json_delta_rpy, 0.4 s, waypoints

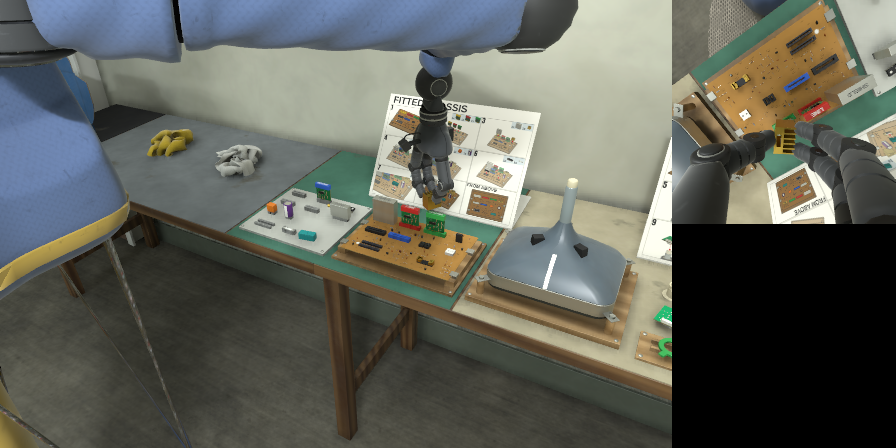R 832 -232 914, 3 0 -100, 43 90 1, 21, tips 0 -21 176, 15 22 178, -15 22 178. Base. Camera -98 -829 1520, 60 60 -53, 67 -74 -6

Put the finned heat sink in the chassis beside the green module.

{"arm": {"position": {"x": 20.5, "y": -57.4, "z": -20.8}, "rotation": {"roll": 1.4, "pitch": -0.6, "yaw": -38.3}, "grip": 0.04, "thumb": {"thumb_x": 0.0, "thumb_y": 21.0, "thumb_z": -9.0}, "index": {"index_x": 0.0, "index_y": -17.0, "index_z": -6.0}, "middle": {"middle_x": 0.0, "middle_y": -17.0, "middle_z": -6.0}}, "base": {"forward": 0.0, "left": -0.1, "turn_left": 0.0}}
